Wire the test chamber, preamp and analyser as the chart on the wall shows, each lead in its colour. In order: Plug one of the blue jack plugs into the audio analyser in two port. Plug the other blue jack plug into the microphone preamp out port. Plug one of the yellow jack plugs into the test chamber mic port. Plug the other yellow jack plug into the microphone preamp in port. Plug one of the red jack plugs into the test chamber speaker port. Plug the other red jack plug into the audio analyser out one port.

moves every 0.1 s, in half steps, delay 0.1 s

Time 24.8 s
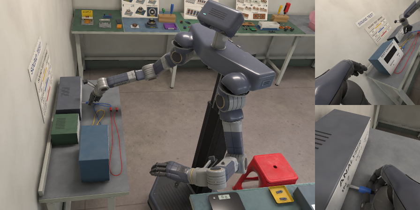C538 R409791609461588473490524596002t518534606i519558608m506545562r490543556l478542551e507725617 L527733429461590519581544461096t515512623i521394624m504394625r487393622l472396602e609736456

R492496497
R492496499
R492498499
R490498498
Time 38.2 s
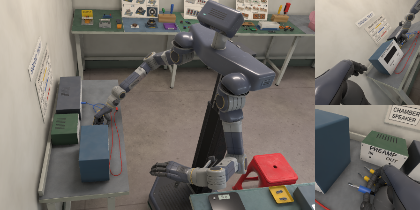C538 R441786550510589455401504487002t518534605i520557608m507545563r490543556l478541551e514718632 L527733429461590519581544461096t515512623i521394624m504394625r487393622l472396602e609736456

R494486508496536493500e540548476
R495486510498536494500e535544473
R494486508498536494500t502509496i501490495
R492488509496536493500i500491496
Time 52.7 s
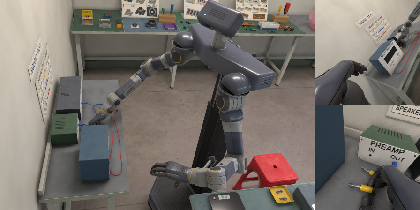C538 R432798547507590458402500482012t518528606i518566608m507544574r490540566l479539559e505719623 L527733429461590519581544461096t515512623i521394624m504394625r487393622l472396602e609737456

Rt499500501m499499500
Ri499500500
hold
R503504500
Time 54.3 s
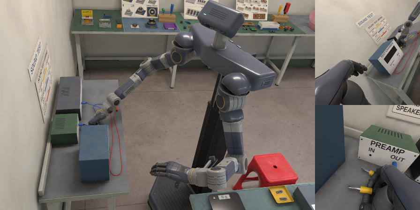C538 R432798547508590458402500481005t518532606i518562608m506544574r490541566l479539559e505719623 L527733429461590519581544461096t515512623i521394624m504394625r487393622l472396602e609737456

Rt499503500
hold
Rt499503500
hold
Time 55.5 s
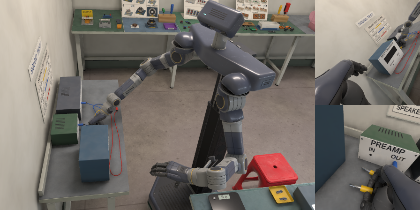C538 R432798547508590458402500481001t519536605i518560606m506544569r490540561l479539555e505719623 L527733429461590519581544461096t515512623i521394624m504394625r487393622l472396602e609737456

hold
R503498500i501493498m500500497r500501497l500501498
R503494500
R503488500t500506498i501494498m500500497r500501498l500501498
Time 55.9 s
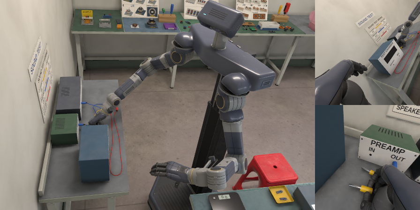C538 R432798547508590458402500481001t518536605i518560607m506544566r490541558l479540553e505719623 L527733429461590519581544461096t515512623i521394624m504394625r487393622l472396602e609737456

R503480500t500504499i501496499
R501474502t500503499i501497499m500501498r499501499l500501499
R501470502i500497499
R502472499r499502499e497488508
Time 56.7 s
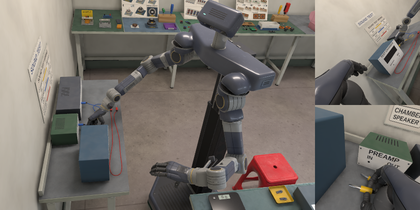C538 R432790547508590458402500481002t518536606i518560608m506545563r490543556l478541551e506717626 L527733429461590519581544461096t515512623i521394624m504394625r487393622l472396602e609736456

hold
R510496499499504498500t500506497i501494497m500500501r500500501
R520492499496512495500t500508496i501492496
R530488498496520493500r500501500
R536486498495524491500m500500499
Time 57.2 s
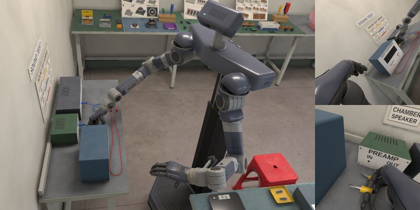C538 R435789547508589456401502488001t518536606i518560607m506545564r490543557l478541551e512722626 L527733429461590519581544461096t515512623i521394624m504394625r487393622l472396602e609736456

R543484497492528488500t501509496i502492496
R547484496493532485500t501508496r500500499
R547484494494534487500t501509496e560542475
R547484491494532487500t501511495i501490495
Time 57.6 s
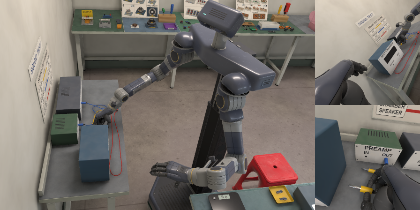C538 R444785546505586450401512510001t518536606i519560607m506545563r490543556l478541551e527732622 L527733429461590519581544461096t515512623i521394624m504394625r487393622l472396602e609736456

R548486488493532485500t502513493i502488494l500501500
R549488487493534485500t502514492i502486493
R549488484493534485500t502516490i503485491e542524466
R550488481493532485500t503518489i502484490e519508486
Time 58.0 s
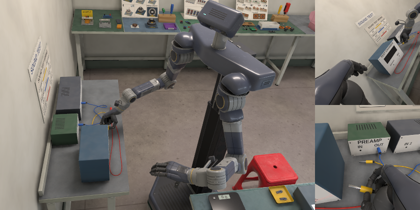C538 R453782543500583445408521532000t518536606i520559607m506545563r490543556l478542551e537738616 L527733429461590519581544461096t515512623i521394624m504394625r487393622l472396602e609737456

R548490479493532485500e502500499
R547492478493532485500e492500499
R546492476493532485500t502516490i503486492e486502496
R545494472493534485500t502517489i503485491e487504488
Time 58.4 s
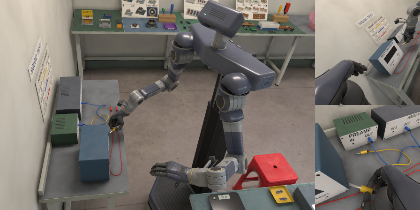C538 R464779538494580440424535554000t518537606i518559607m506545563r490543556l478542551e538739614 L527733429461590519581544461096t515512623i521394624m504394625r487393622l472396602e609737456

R543496471493534485500i503484491e501514467
R541498468491532487500t502516490i503486492e521522450
R539500466491532487500t502512493i501490495m500501499r500500499l500500499e529524438
R535502464493534485500t501508495i500494497e534522429
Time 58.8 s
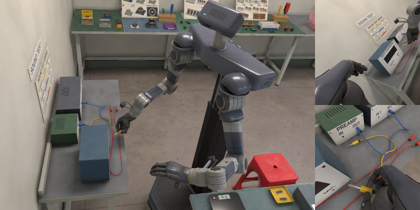C538 R473779530486577438444546569000t517537606i518559607m506545563r490543556l478542551e541743604 L527733429461590519581544461096t515512623i521394624m504394625r487393622l472396602e609737456

R530506461493534485500e540520418
R527510458493532485500i501493497
R519514457493532485500
R512518458492534488500
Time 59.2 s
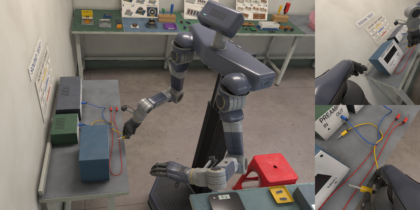C538 R478780522480576438466554577001t517536606i518560607m506546562r490543555l478542550e548746590 L527733429461590519581544461096t515512623i521394624m504394625r487393622l472396602e609737456

R500522463492532488500i502492496m500499501l501500501
R489524469494528490500i501493497
R482524479495522491500i502492496e521476411
R478526487498516494500t502511494i502490495e513474423
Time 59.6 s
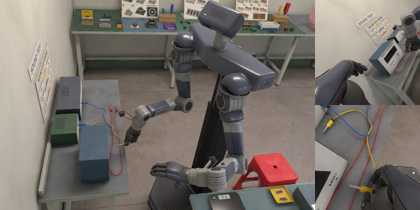C538 R477786513471575440492561579001t517536606i518560607m506545563r490543555l478542551e559742562 L527733428461590519581544461096t515512623i521394624m504394625r487393622l472396602e609737456

R481522493t502513493i502488494e504480449
R486514499500502500500t502514491i502487493e499488472
R494506502t502514492i502488494e500496487
Rt501509495i501492497m500501499
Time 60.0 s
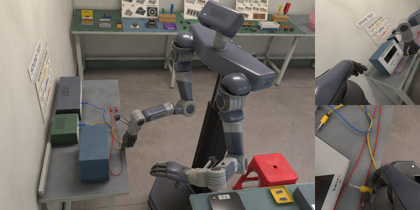C538 R473790511470575441498561579000t518537606i520559607m506545563r490543555l478542551e560739554 L527733428461590519581544461096t515512623i521394624m504394625r487393622l472396602e609737456

Rt501508495i498493497
hold
Ri501493497
hold
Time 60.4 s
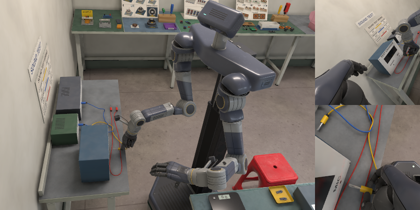C538 R473790511470575441498561579001t518536606i518559607m506546562r490543555l478542551e560739554 L527733428461590519581544461096t515512623i521394624m504394625r487393622l472396602e609737456

hold
hold
hold
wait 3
R505500503 B502499500
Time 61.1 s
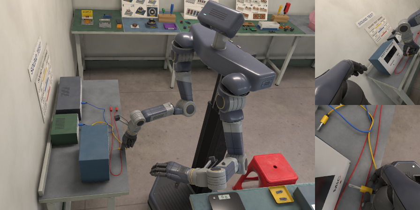C538 R473790511470575441498561579001t518536606i518559607m506546562r490543555l478542551e560739554 L527733428461590519581544461096t515512623i521394624m504394625r487393622l472396602e609737456

R511500504 B505499500
R514500504 B507498500
R517500504 B508497500
R521498506 B510497500
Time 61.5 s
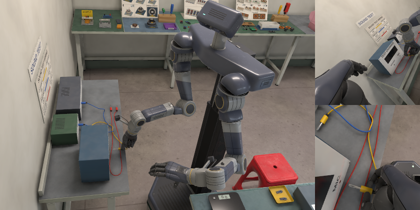C538 R473790511470575441498561579001t518536606i518559607m506546562r490543555l478542551e559740555 L526733428461590519581544461096t515512623i521394624m504394625r487393622l472396602e607737455

R525498508 B512497500
R529500506 B513496500
R529500506 B514496501
R531498508 B515496501
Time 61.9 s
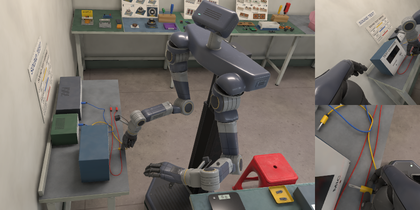C538 R474790511470575441498561579001t518536606i518559607m506546562r490543555l478542551e555741561 L520733427461590519581544461096t515512623i521394624m504394625r487393622l472396602e601737454

R531500508e506506534 B514496500
R528500508 B513495500
R528500508 B513496500
R526498506 B512497500
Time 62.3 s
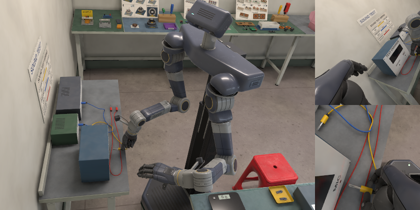C538 R473790511470575441497561579001t518536606i518559607m506546562r490543555l478542551e552742566 L514733426461590519581544461096t515512623i521394624m504394625r487393622l472396602e596736454

R522498504 B510497500
R520500504 B509497500
R515500505 B507498500
R508498503 B504499500
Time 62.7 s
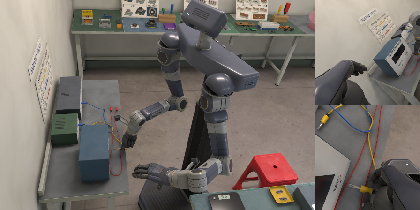C538 R473790511470575441497561579001t518536606i518559607m506546562r490543555l478542551e549742569 L509733425461590519581544461096t515512623i521394624m504394625r487393622l472396602e590736453

hold
hold
hold
R497500503
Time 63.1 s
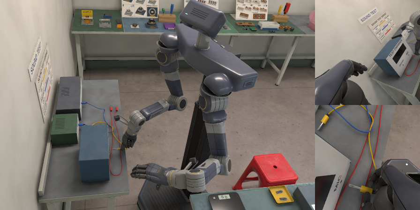C538 R473790511470575441497561579001t518536606i518559607m506546562r490543555l478542551e549742569 L508733425461590519581544461096t515512623i521394624m504394625r487393622l472396602e590736453

R491500502500500497500
R489500502500498497500
R489500502500498497500
R489498502
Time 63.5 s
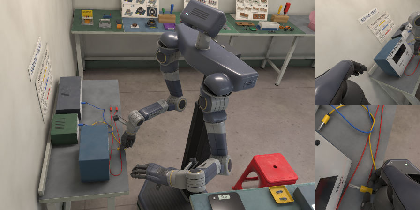C538 R472790511471575441498561579001t518536606i518559607m506546562r490543555l478542551e547742568 L508733425461590519581544461096t515512623i521394624m504394625r487393622l472396602e590736453

R490498501500498497500
R491498502
R491500502
R492498499
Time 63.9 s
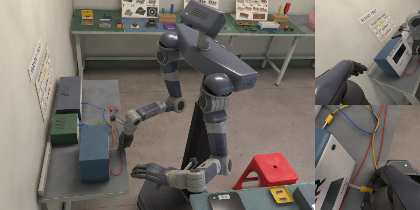C538 R469790511473576441498561579001t518536606i518559607m506546562r490543555l478542551e546742565 L508733425461590519581544461096t515512623i521394624m504394625r487393622l472396602e590736453

R492496499
R490496501
R490496501
R490498501
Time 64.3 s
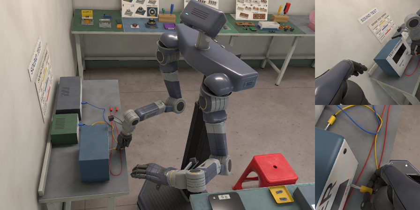C538 R467789510474576441498561579001t518536606i518559607m506546562r490543555l478542551e545742563 L508733425461590519581544461096t515512623i521394624m504394625r487393622l472396602e590736453

R490498501
R490498501
R489498502t502509496i502492496m500499501
R486500502t503511495i502490495
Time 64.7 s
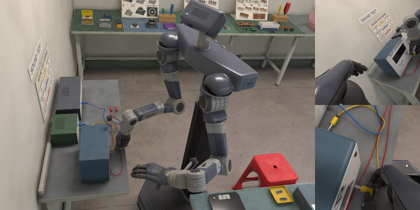C538 R465789510474576441498561579001t517537605i518560608m506546562r490543555l478542551e544741560 L508733425460590519581544461096t515512623i521394624m504394625r487393622l472396602e590736453

R484500500t503513494i502488493
R483498502t504514492i502486491
R484498500t504516490i503484490
R484496500t505517490i503483490
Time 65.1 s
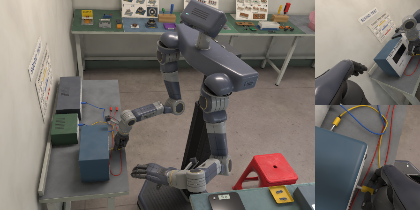C538 R463790510474576441498561579000t516537605i519560607m506545563r490543555l478542551e544741557 L508733425461590519581544461096t515512623i521394624m504394625r487393622l472396602e590736453

R482496500
R479496500e489500491
R476496500t504516490
R473496499
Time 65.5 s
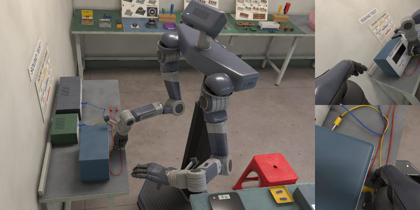C538 R462790509474576441499561579000t515538605i519560607m506545563r490543555l478542551e542741556 L509733425460590519581544461096t515512623i521394624m504394625r487393622l472396602e590737453

R472496501
R479494500
hold
R491496502
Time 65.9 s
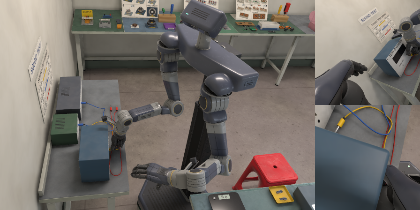C538 R459790509474576441499561579000t514538605i519560608m506545563r490543555l478542551e542740554 L508733425461590519581544461096t515512623i521394624m504394625r487393622l472396602e590736453

R497496503
R500498503
R503498503
R507498505
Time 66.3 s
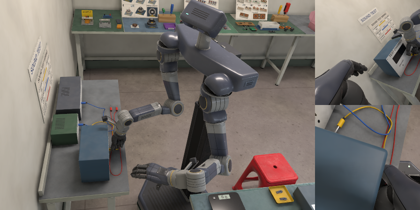C538 R460790509473576441498561579000t515538605i519560608m506545563r490543555l478542551e542740555 L508733425461590519581544461096t515512623i521394624m504394625r487393622l472396602e590736453

R507500505
R510500505
R510500505
R510500505
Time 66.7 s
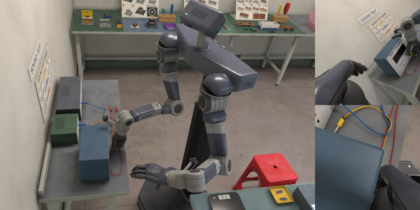C538 R460790509473576441498561579000t517537606i519559607m506545563r490543555l478542551e543741556 L508733425461590519581544461096t515512623i521394624m504394625r487393622l472396602e590737453

hold
hold
R503498503500500500500
hold
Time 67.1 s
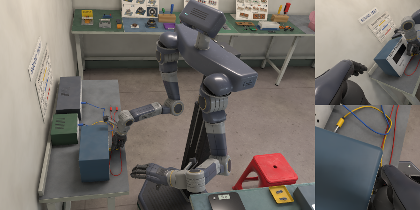C538 R460790509473576441498561579000t517537606i519559607m506545563r490543555l478542551e543741557 L508733425461590519581544461096t515512623i521394624m504394625r487393622l472396602e590737453

hold
hold
hold
R501498502
hold
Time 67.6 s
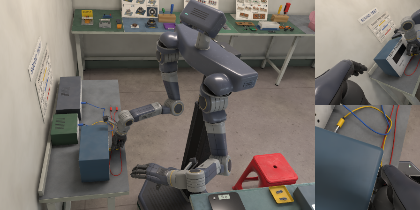C538 R460790509473576441498561579000t516537606i519559608m506545563r490543555l478542551e543741556 L508733425461590519581544461096t515512623i521394624m504394625r487393622l472396602e590737453

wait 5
Rt503517489
Rt502512492i502488493
Rt500504498i500496498
Rt500499500i500501500
Rt500497501i499502500
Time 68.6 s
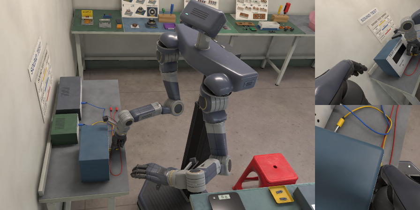C538 R460790509473576441498561579000t516537606i520560608m506545563r490543555l478542551e543741556 L508733425461590519581544461096t515512623i521394624m504394625r487393622l472396602e590737453

Rt500496501i499503499
Rt500495501i499504499r500500501
R500500503t501494500i499505500m500499505r500499502l500499501
Ri499503501m500499506r500498506l501498505
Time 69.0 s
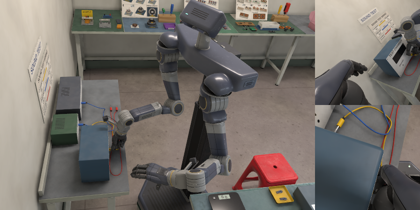C538 R460790509473576441498561579007t516532607i518564607m506545563r490543556l478542551e543740556 L508733425461590519581544461096t515512623i521394624m504394625r487393622l472396602e590737453

Rt501497500m500500506r500497505l500498504
Rm500500506r500498506l501498506
Rt500499500m500500505r500499505
Rm500500504r500500504l501499504
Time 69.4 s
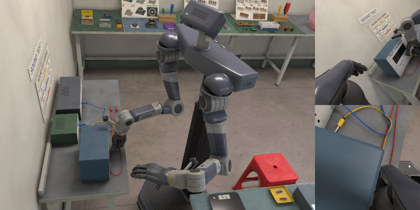C538 R460790509473576441498561579011t517529606i518567608m506544571r490540562l478539557e543740556 L508733425461590519581544461096t515512623i521394624m504394625r487393622l472396602e590737453

hold
Rm500500501
R503498503r500500501
R508490512
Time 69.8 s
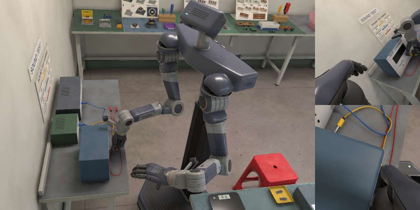C538 R460790509473576441498561579012t517528606i518567608m506544574r490540566l479539559e543741556 L508733425461590519581544461096t515512623i521394624m504394625r487393622l472396602e590737453

R513482521
R515472529503496503500
R519464537507490505500
R519464544509484508500
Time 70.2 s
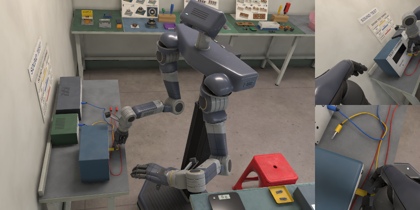C538 R463785514473577441495560580012t517528606i518567608m506544574r490540566l479539560e544742561 L508733425461590519581544461096t515512623i521394624m504394625r487393622l472396602e590737453

R519466550510480512500e513506558
R513468558513478515500e537494534
R506472569516474515500e550488521
R488478571516474515500e537490515
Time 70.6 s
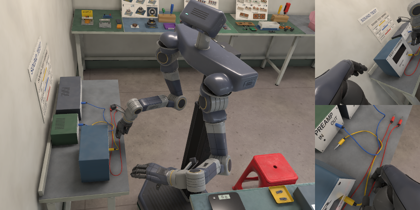C538 R466777528475580445473549583012t517528606i518567608m506544574r490540566l479539560e551742573 L508733425461590519581544461096t515512623i521394624m504394625r487393622l472396602e590737453

R465486567517474517500e518494511
R445496556517474517500e494502508
R434502543517474517500
R430508532517474517500
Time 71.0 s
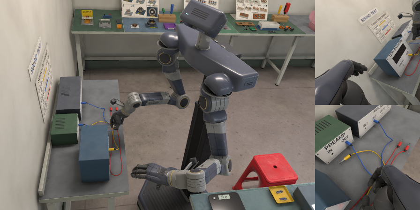C538 R457775539476583450454536581012t517528606i518567608m506544574r490540566l479539560e552742575 L508733425461590519581544461096t515512623i521394624m504394625r487393622l472396602e590736452

R426510522517474517500
R424510513517474517500
R424512510516474515500
R426514506514474517500
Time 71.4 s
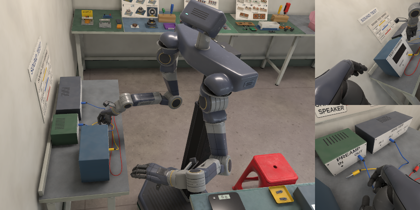C538 R438778543475587457432516571012t517528606i518567608m506544574r490540566l479539560e539745579 L508733425461590519581544461096t515512623i521394624m504394625r487393622l472396602e590737453

R430514502514476517500
R442516500512480514500
R453520501509484511500
R472524501507490508500
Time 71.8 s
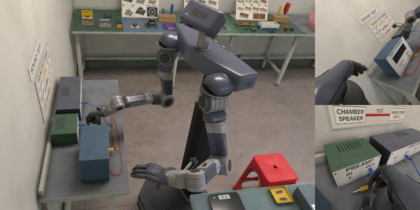C538 R424782544473588461420502560012t517528606i518567608m506544574r490540566l479539560e530746582 L508733425461590519581544461096t515512623i521394624m504394625r487393622l472396602e590737453

R490524501
R500516500
R501504502498500501500
hold
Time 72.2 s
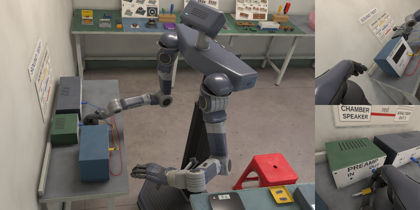C538 R422786543472588461419500559012t517528606i518567608m506544574r490540566l479539560e529746583 L508733425461590519581544461096t515512623i521394624m504394625r487393622l472396602e590737453

hold
R496508498
R489516494500498500500
R487520491
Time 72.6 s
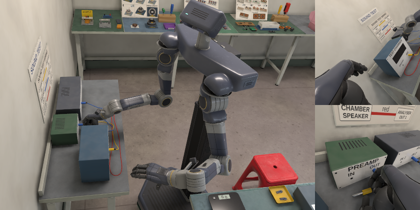C538 R421788543472588461419500558012t517528606i518567608m506544574r490540566l479539560e527746583 L508733425461590519581544461096t515512623i521394624m504394625r487393622l472396602e590737453

R487522491
R489524494
R492524497
R494522500
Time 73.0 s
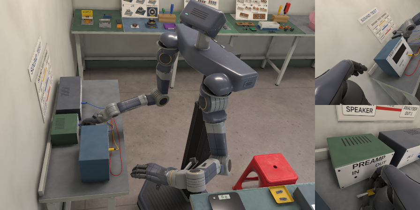C538 R418793541473588461419500558012t517528606i518567608m506544574r490540566l479539560e524746584 L508733425461590519581544461096t515512623i521394624m504394625r487393622l472396602e590737453

R498520501
R501516502
R503512503
R508506503
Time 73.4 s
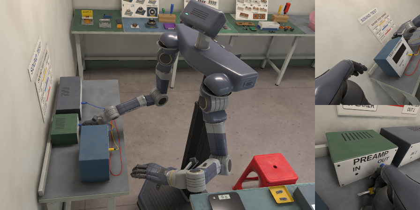C538 R418796541472588461419500558012t517528606i518567608m506544574r490540566l479539560e522746585 L508733425461590519581544461096t515512623i521394624m504394625r487393622l472396602e590737453

R515506503m500500501
R520506504
R525506505l500501500
R528506505m500500502
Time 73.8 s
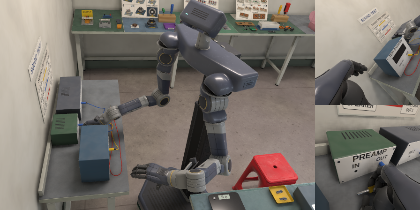C538 R421796541472588461418499558012t517528606i518567608m506543573r490540566l479539560e525746584 L508733425461590519581544461096t515512623i521394624m504394625r487393622l472396602e590737453

R528506505
R530506504i499499499
R528506502
R524506503
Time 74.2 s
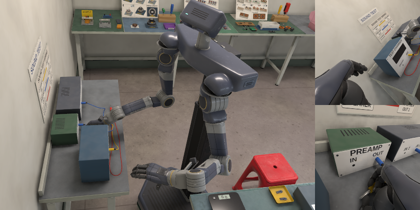C538 R426796541472588461418499558012t517528606i517567608m506543575r490540566l479540560e533746581 L508733425461590519581544461096t515512623i521394624m504394625r487393622l472396602e590737453

R520508504i500498499l500499500
R514508501i500498500m500500499
Rt501500501i500497500
R507508502t501500500i500499500
